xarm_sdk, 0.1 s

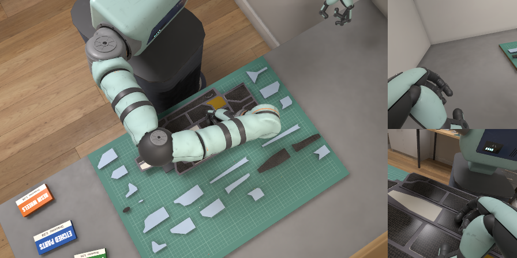R 462 -175 47, -9 -50 -86, -93 35 -10, 27, tips 13 13 90, 13 67 91, 5 37 62. L 544 302 134, 5 -50 -86, -99 -11 0, 15, tips 14 -20 90, 14 -59 92, 6 -37 62. Base. Camera 584 -419 1016, -17 21 -96, 78 62 0
right.set_servo_cartesian([461.5, -174.6, 46.8, -173.1, -29.9, -113.7])
right.set_gripper_position(280)
right.move_thumb(13.1, 12.5, 90.1)
right.move_index(13.1, 66.6, 91.3)
right.move_middle(5.2, 36.8, 62.1)
left.set_servo_cartesian([544.2, 302.3, 133.8, 179.8, -30.1, -83.7])
left.set_gripper_position(156)
left.move_thumb(13.7, -20.3, 90.1)
left.move_index(13.9, -58.7, 92.0)
left.move_middle(5.5, -36.6, 62.0)
base.move(0.0, 0.0, 0.0)

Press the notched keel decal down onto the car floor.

right.set_servo_cartesian([461.7, -174.4, 39.7, -173.1, -29.9, -113.7])
right.set_gripper_position(283)
right.move_thumb(13.0, 12.6, 90.0)
right.move_index(13.1, 66.8, 91.2)
right.move_middle(5.2, 36.8, 61.6)
left.set_servo_cartesian([544.3, 302.1, 134.0, 179.8, -30.1, -83.7])
left.set_gripper_position(157)
left.move_index(13.9, -58.3, 92.0)
left.move_middle(5.5, -36.7, 61.6)
